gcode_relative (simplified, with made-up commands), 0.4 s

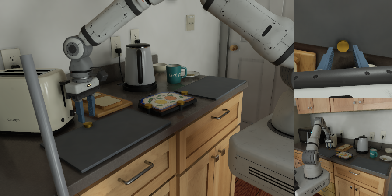R 553 413 46, 1 0 -100, -42 91 0, 43. Base. Camera -167 722 351, 75 -59 -32, -63 -78 -4

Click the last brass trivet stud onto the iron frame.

G91 G1 X0.1 Y0.0 Z-18.2 A0.0 B0.0 C0.0 S19.6
